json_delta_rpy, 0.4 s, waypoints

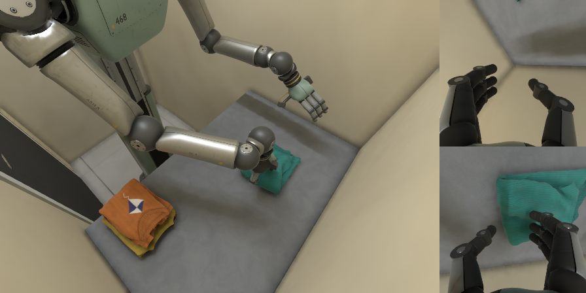R 570 -16 77, 10 12 -99, 9 99 13, 59, tips 0 -39 145, 23 37 147, 0 37 147, -23 38 147. L 646 274 186, 71 6 -70, -56 66 -51, 56, tips 0 38 145, 23 -36 147, 0 -36 146, -23 -36 146. Base. Camera 632 -407 785, -30 49 -82, 86 51 -2

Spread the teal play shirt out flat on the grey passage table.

{"right": {"position": {"x": -1.2, "y": -6.2, "z": -52.5}, "rotation": {"roll": -0.1, "pitch": 2.5, "yaw": 0.8}, "thumb": {"thumb_x": 0.0, "thumb_y": -0.6, "thumb_z": 0.1}, "index": {"index_x": 0.0, "index_y": 0.0, "index_z": -0.4}, "middle": {"middle_x": 0.0, "middle_y": 0.0, "middle_z": -0.3}, "ring": {"ring_x": 0.0, "ring_y": 0.0, "ring_z": -0.3}}, "left": {"position": {"x": 0.0, "y": -0.4, "z": 0.1}, "thumb": {"thumb_x": 0.0, "thumb_y": -0.1, "thumb_z": 0.1}, "index": {"index_x": 0.0, "index_y": 0.2, "index_z": 0.0}, "middle": {"middle_x": 0.0, "middle_y": 0.0, "middle_z": 0.3}, "ring": {"ring_x": 0.0, "ring_y": 0.1, "ring_z": 0.0}}, "base": {"forward": 0.0, "left": 0.1, "turn_left": 0.0}}
